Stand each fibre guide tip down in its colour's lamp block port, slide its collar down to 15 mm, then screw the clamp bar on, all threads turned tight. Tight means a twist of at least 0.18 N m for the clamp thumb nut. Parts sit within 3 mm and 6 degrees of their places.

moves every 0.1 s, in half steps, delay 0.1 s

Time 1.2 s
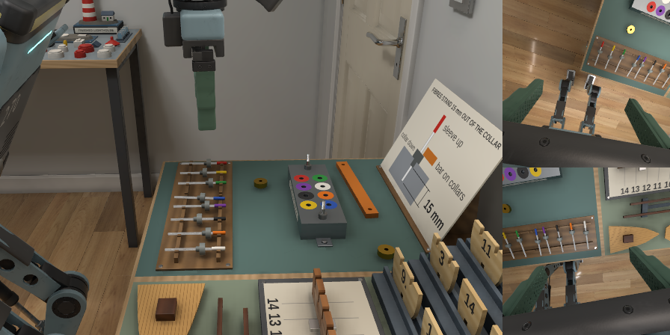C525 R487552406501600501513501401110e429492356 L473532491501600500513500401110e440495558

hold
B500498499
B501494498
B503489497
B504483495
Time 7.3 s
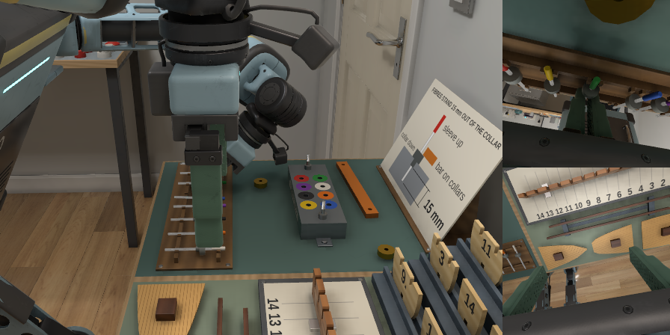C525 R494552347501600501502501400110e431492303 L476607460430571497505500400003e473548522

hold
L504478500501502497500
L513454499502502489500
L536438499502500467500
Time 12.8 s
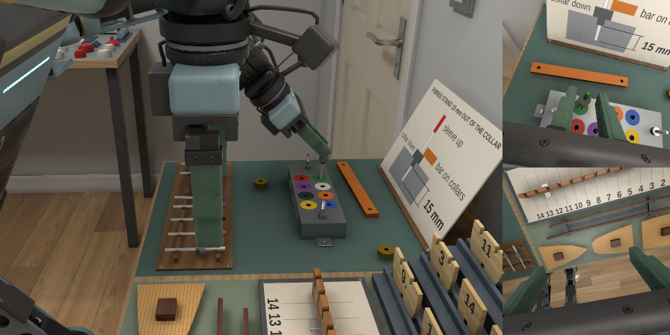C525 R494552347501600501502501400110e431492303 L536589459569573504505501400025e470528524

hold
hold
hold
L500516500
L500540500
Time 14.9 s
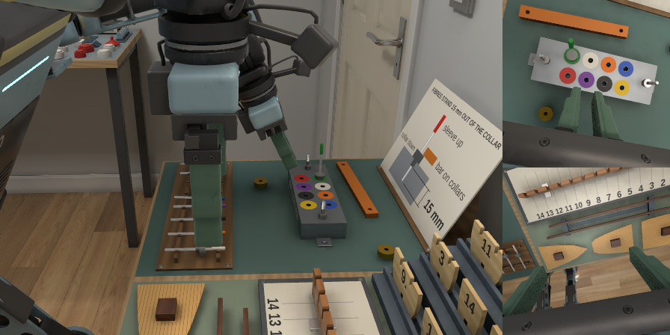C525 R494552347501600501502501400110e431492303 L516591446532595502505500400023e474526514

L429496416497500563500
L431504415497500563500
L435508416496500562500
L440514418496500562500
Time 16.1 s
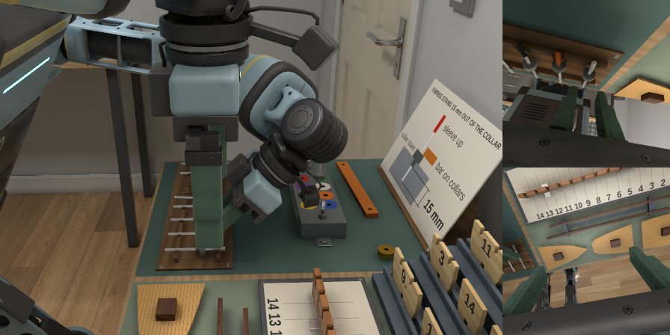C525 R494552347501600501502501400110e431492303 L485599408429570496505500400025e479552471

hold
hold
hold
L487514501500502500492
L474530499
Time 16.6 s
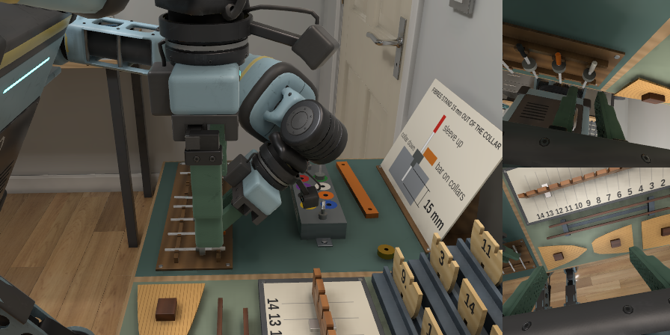C525 R494552347501600501502501400110e431492303 L484600408429571497505500400024e479552471

L470534499
L474526499
L483518500
L489510500
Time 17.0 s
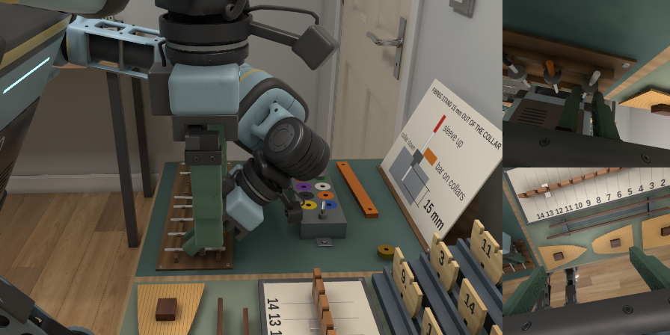C525 R494552347501600501502501400110e431492303 L479606408429571497504500400017e479556474

hold
hold
hold
L500500500500500500484
hold
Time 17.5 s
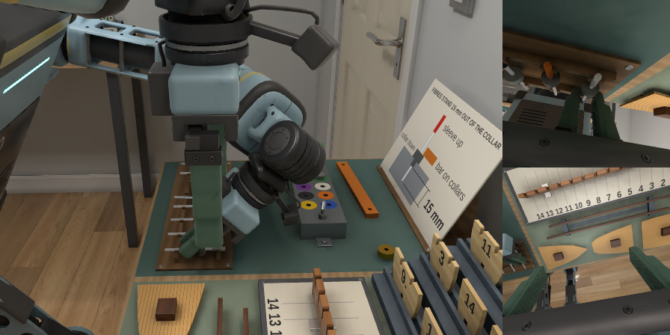C525 R494552347501600501502501400110e431492303 L478607407429571497504500400016e479556474

hold
hold
hold
hold
L504478505500500496500
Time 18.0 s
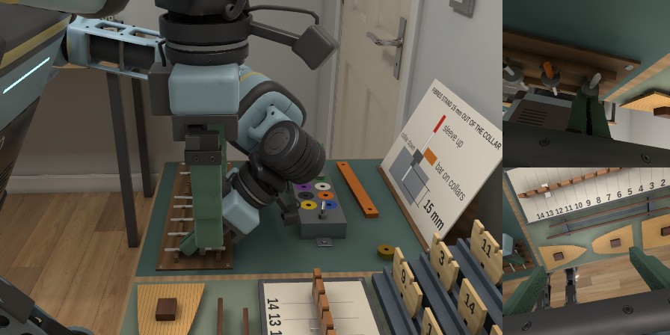C525 R494552347501600501502501400110e431492303 L478607407429571497504500400003e479556474

L512456515502500489500
L536444542502500467500
L558446567503500447500e510412580
L574454581504500438500e501408590
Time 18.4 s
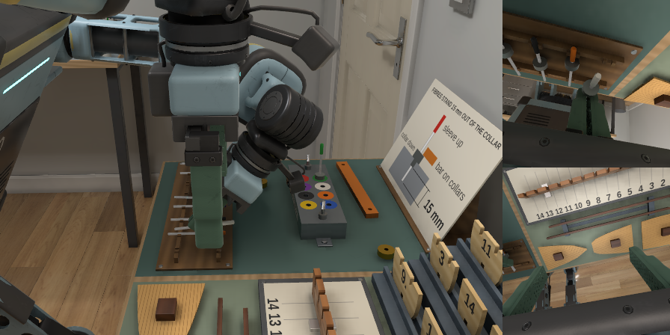C525 R494552347501600501502501400110e431492303 L485596416447585498505500400003e481544485

L579470583503500437500e492420585
L584482579504500434500e485440583
L587488576504500434500e482450576
L586496572504500434500e480460566
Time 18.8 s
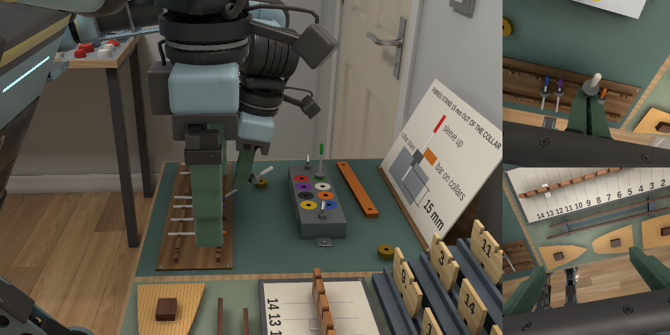C525 R494552347501600501502501400110e431492303 L505591435499600501505501400003e478530503

L586498567504500432500e479470562
L585498559504500432500e480478553
L582502552503500435500
L580504540503500437500
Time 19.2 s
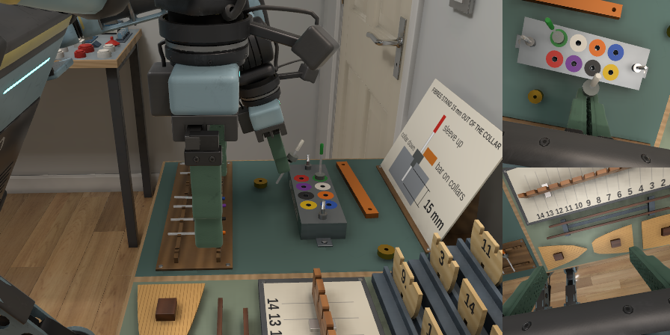C525 R494552347501600501502501400110e431493303 L521591446541591503505501400003e474525515

L574508529504500443500
L558516518503502458500
L541520512501502474500
L524514506e503508497
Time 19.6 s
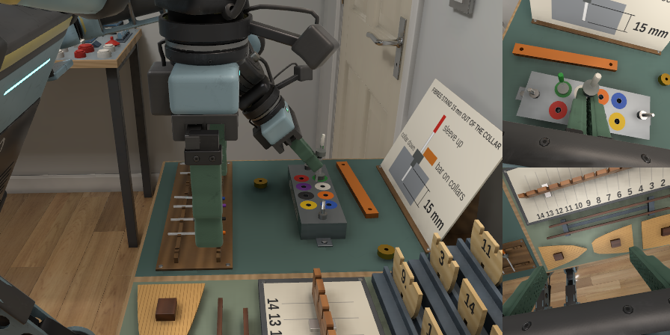C525 R494552347501600501502501400110e431493303 L534594450568574504505501400003e474529517

Le502498495
hold
hold
hold
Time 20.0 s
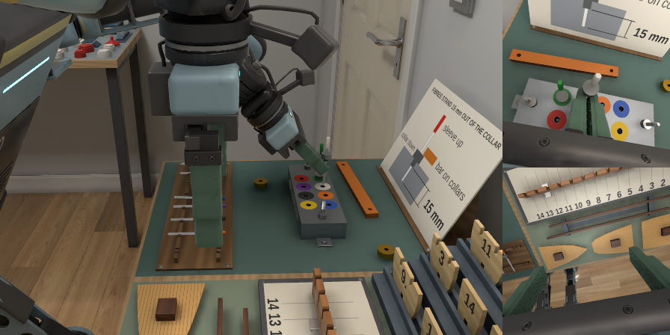C525 R494552347501600501502501400110e431492303 L535595451569573504505501400003e474529517

L500504500
L497508499
L497510499
L500510500
L500512500
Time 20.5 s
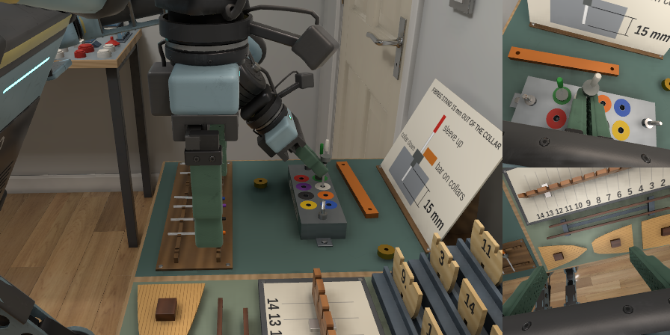C525 R494552347501600501502501400110e431492303 L534597450568573504505501400003e474530517

L500512500
L498512501
L498512501
L500512500
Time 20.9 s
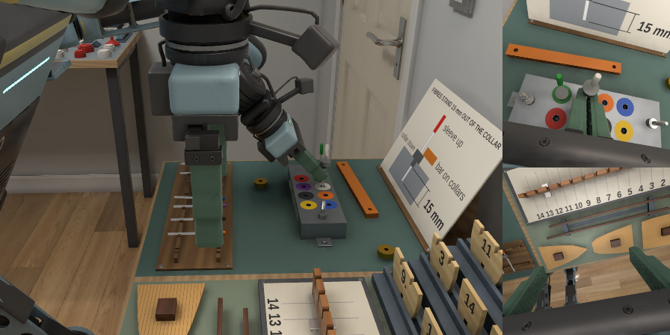C525 R494552347501600501502501400110e431492303 L534599451569573504505501400003e475532516

L500512500
L500508500
hold
L500502500
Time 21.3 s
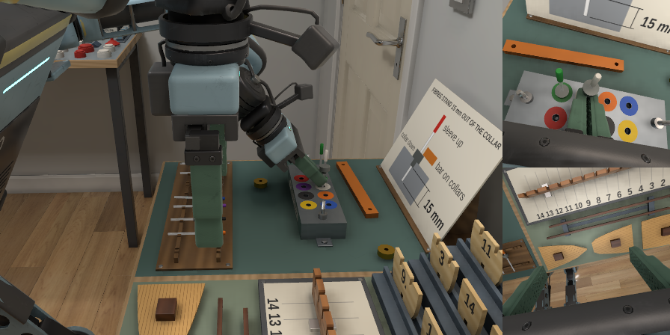C525 R494552347501600501502501400110e431492303 L534601451569573504505501400003e475533516

hold
hold
L500500500502500499521
hold
hold
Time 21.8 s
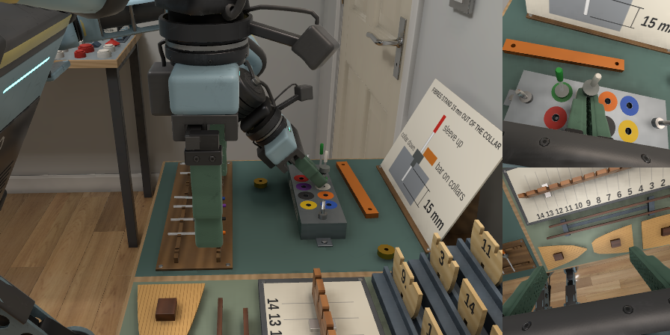C525 R494552347501600501502501400110e431492303 L534601451569573504505501400015e475533516

hold
L500492500
L497472499
L500456500500498500503e495470504
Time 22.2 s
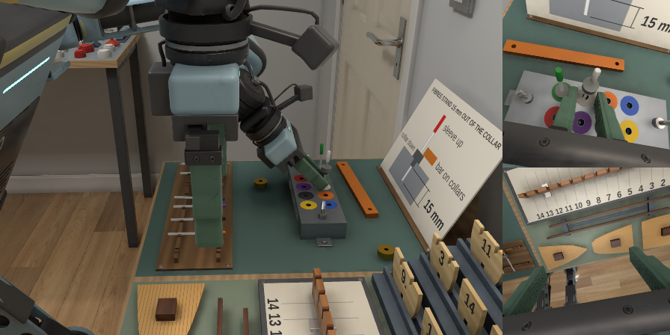C525 R494552347501600501502501400110e431492303 L534600451569573504505501400024e475532516

L511448500e494466500
L515458501500500500500e496476500
L511476500
hold
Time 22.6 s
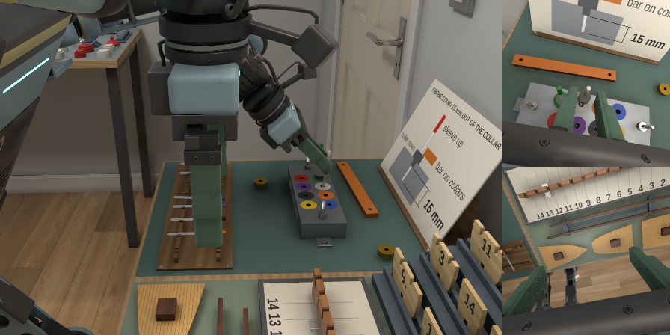C525 R494552347501600501502501400110e431492303 L536590451569572504505501400027e474527516

hold
L500500500500500500483
hold
hold
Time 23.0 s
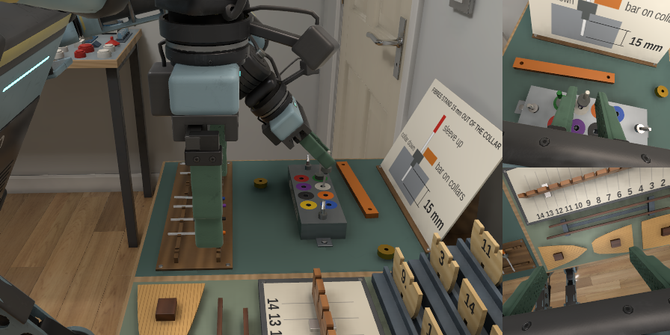C525 R494552347501600501502501400110e431492303 L536590451569572504505501400012e474527517

hold
L500510500
L500530500
L497544499
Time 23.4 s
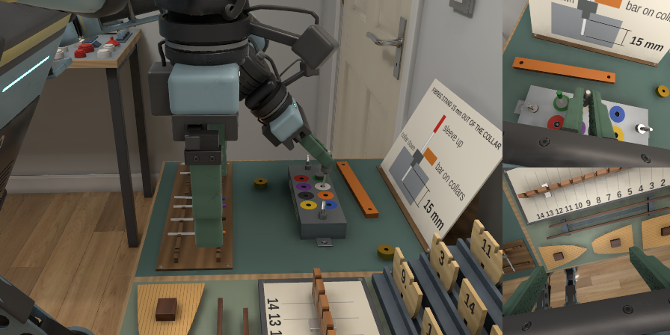C525 R494552347501600501502501400110e431492303 L536593451569572504505501400010e474529516

L497540499
L500528500
L500518500e502504495
L500514500
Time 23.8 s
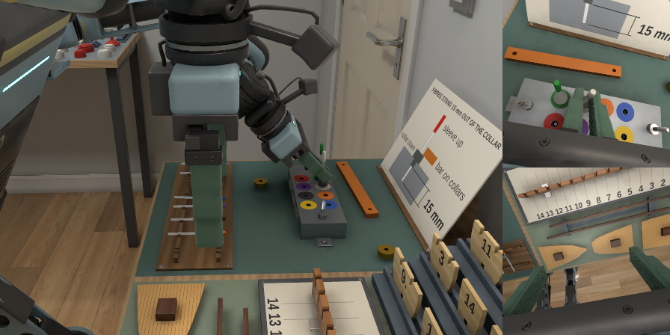C525 R494552347501600501502501400110e431492303 L536599451569572504505501400009e475532516

hold
hold
hold
L477490496499500515507
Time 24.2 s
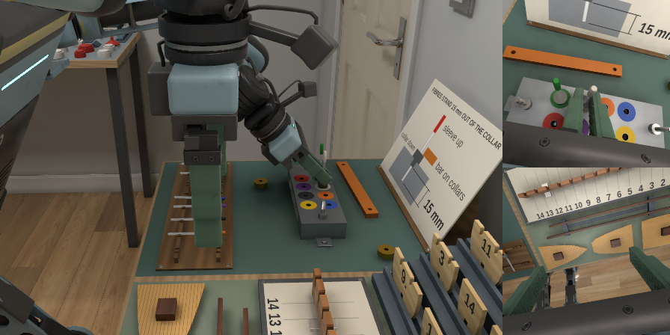C525 R494552347501600501502501400110e431492303 L536599450569572504505501400009e475532515

L453476488497500531500
L436470473498500544500
L425474461498500555500
Re498500501 L422480453495500560500e509484467
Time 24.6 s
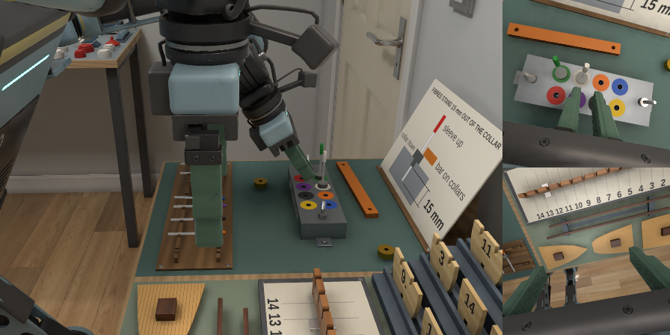C525 R494552347501600501502501400110e431492303 L524595445545589503505501400016e475527514

L425488450496498562508e510496460
L428496448496500562500e514510454
L430498448496500562500
L435500448496500562500
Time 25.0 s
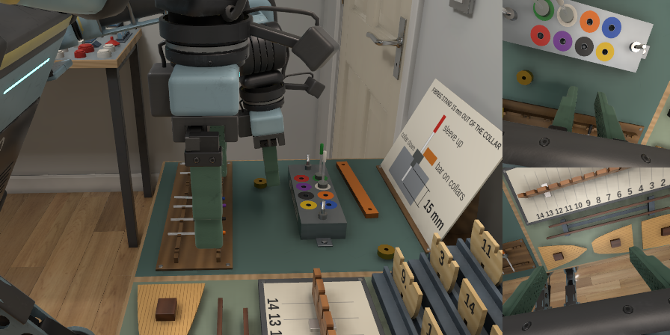C525 R494552347501600501502501400110e431492303 L508593435502600500505500400024e477528504

L436508450498500561500
L438510451497500559500
L441512452497498559500
L447516456496498557500
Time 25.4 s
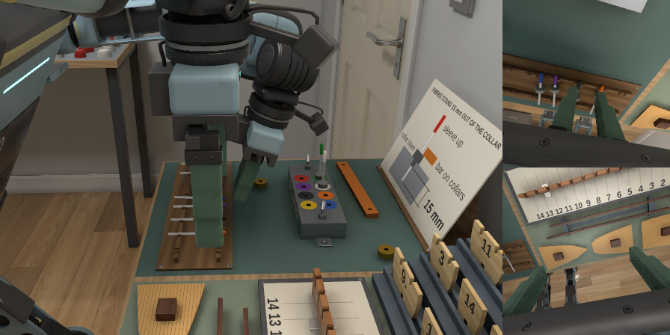C525 R494552347501600501502501400110e431492303 L495595424458591498506500400024e480539492

L454520464498500555500
L465520477498500544500e498546456
L477518485497500531500
L489510494
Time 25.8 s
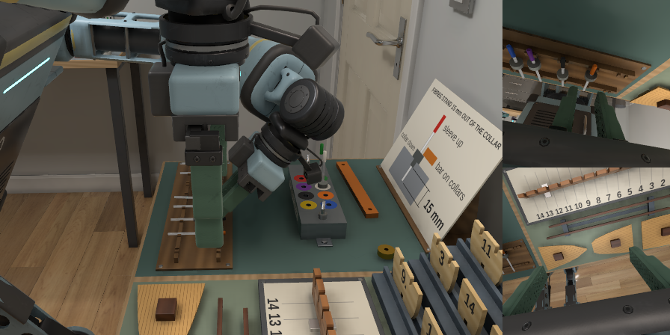C525 R494552347501600501502501400110e431492303 L487599419431572496506500400024e480549482

L496504500500500504500
hold
hold
L485516499500502500492
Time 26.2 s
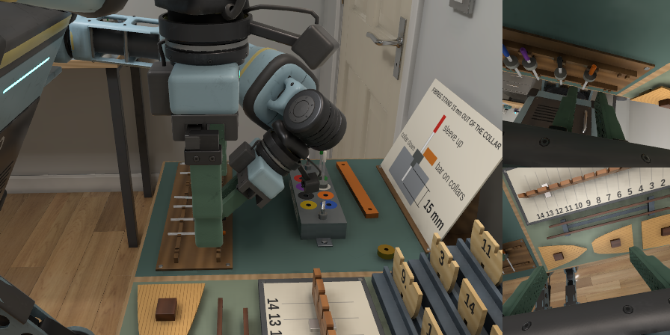C525 R494552347501600501502501400110e431492303 L487599418429571496506500400024e480550482

L467530498
L463534499500502500500
L471528498
L480520499
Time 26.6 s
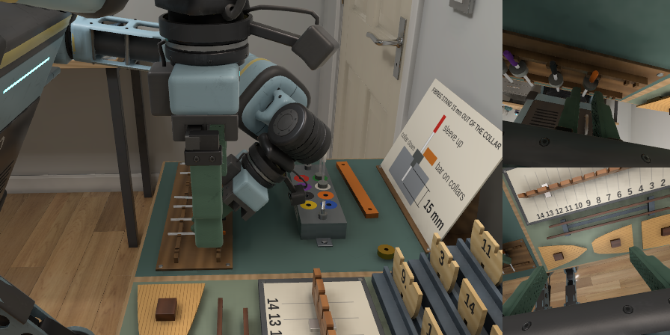C525 R494552347501600501502501400110e431492303 L480606418429571497504500400016e480554484

L489512500
hold
hold
L500500500500500500484
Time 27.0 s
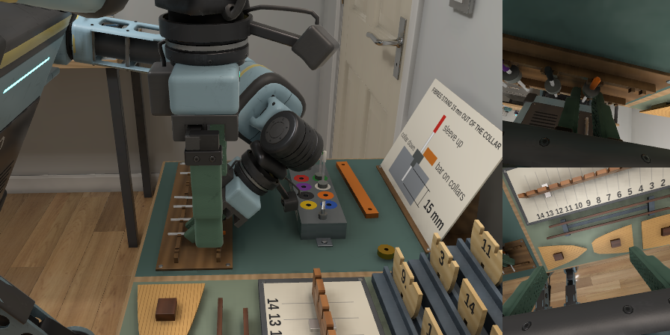C525 R494552347501600501502501400110e431492303 L479607418429571497504500400016e480555485

hold
hold
hold
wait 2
L503478503500500496500
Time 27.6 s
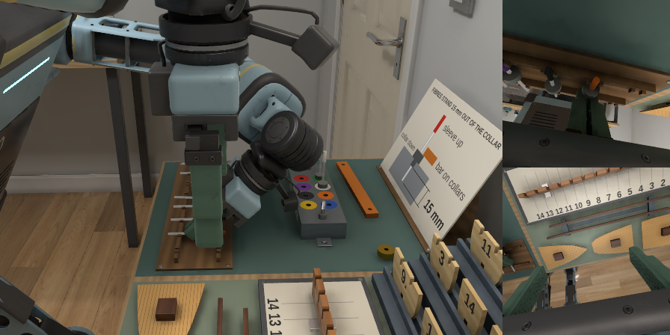C525 R494552347501600501502501400110e431492303 L479607418429571497504500400003e480555485

L512456508501500487500
L537442522502500467500e504428533
L559440537503500447500
L576450546503500437500
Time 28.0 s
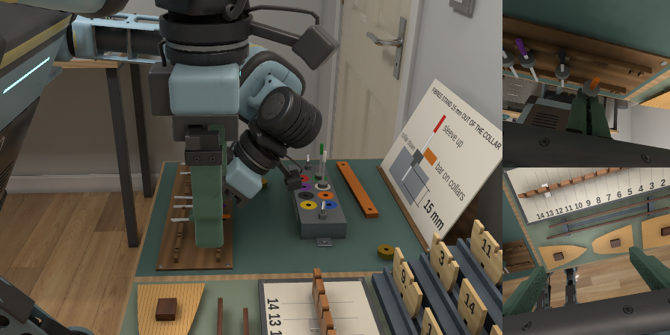C525 R494552347501600501502501400110e431492303 L484598421443582498504501400003e480542492

L581468548503500435500
L585482547504500434500
L585488542504500434500e486448542
L586492540504500434500e484454541
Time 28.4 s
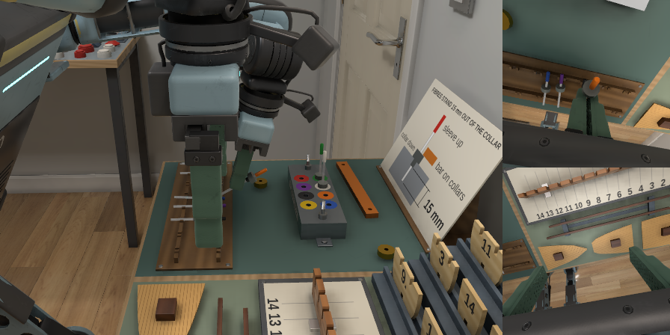C525 R494552347501600501502501400110e431492303 L501591431488599501505501400003e478529502

L585494538503500435500e485464534
L584498534503500435500
L584500529503500435500
L580504523503500437500
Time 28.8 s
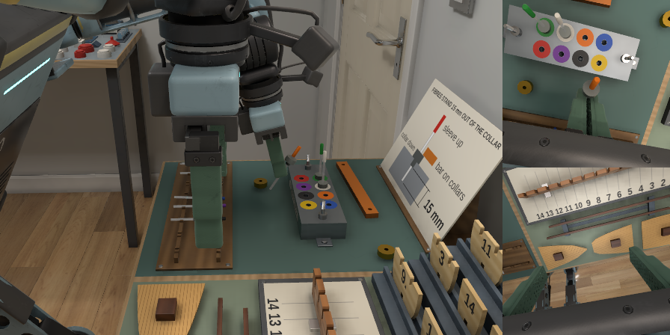C525 R494552347501600501502501400110e431492303 L520590439536593503505501400003e475524509

L571508517504500443500
L558514512503500458500
L542518507501500474500e506518493
L522514502e503508497
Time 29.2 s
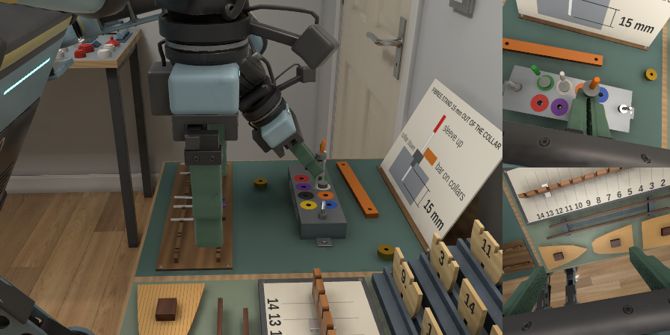C525 R494552347501600501502501400110e431492303 L534592442567575504505501400003e476527509

L506506500
hold
hold
hold
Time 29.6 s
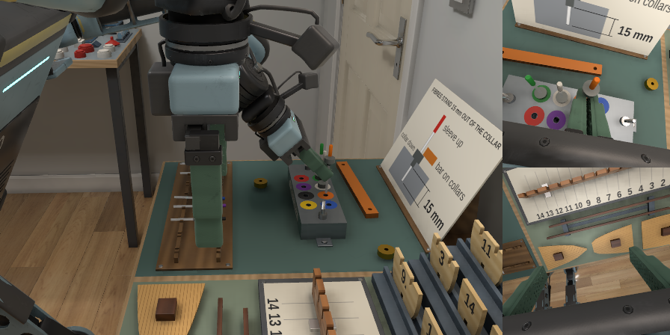C525 R494552347501600501502501400110e431492303 L535594442569573504505500400003e476527509

L500504500
L501508502
L501510502
L500512500
L500512500
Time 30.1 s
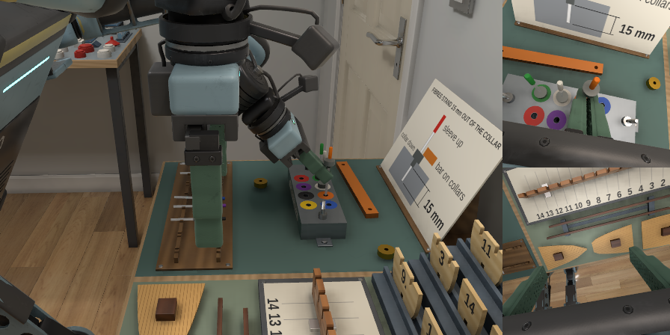C525 R494552347501600501502501400110e431492303 L535596443568573504505500400003e476528509

L500512500
L500510500
L499512498
L500512500
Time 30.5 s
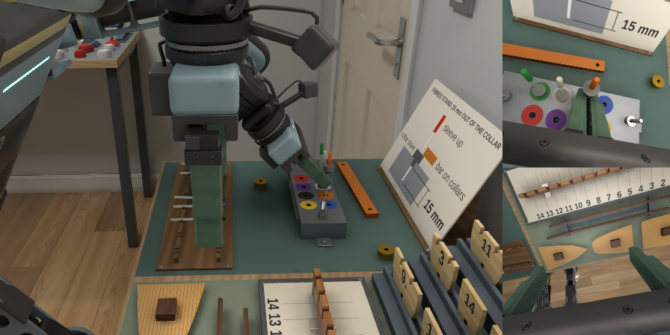C525 R494552347501600501502501400110e431492303 L535598443569573504505501400003e477530508

L498512501
L498512501
hold
hold
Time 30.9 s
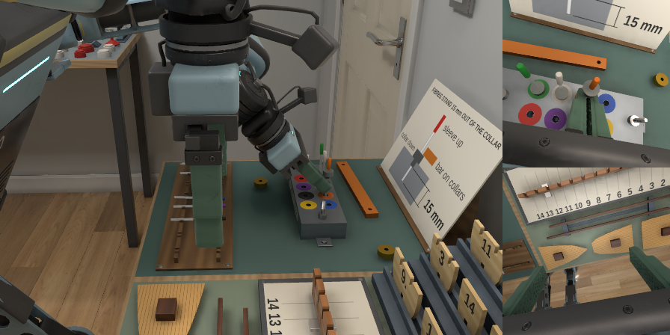C525 R494552347501600501502501400110e431492303 L535600443569572504505500400003e477531508

L500502500500500500521
hold
hold
hold
